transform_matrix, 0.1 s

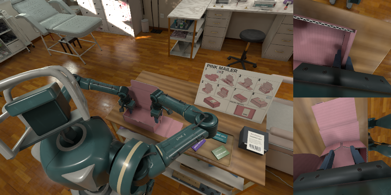R 429 -132 78, 0 0 -100, -100 2 0, 51. L 433 98 25, 2 0 -100, 3 100 0, 8. Base. Camera -60 -378 897, 56 36 -74, 44 -89 -10
right matrix: -0.022 -1.000 0.002 0.429 -1.000 0.022 0.005 -0.132 -0.005 -0.002 -1.000 0.078; gripper: 0.051
left matrix: -0.999 0.025 0.025 0.433 0.026 1.000 0.003 0.098 -0.025 0.004 -1.000 0.025; gripper: 0.008
base: 0.000 0.000 0.000

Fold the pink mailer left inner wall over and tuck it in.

right matrix: -0.023 -1.000 -0.010 0.429 -1.000 0.023 0.002 -0.133 -0.002 0.010 -1.000 0.070
left matrix: -1.000 0.025 0.010 0.432 0.025 1.000 0.015 0.099 -0.010 0.015 -1.000 0.024; gripper: 0.023
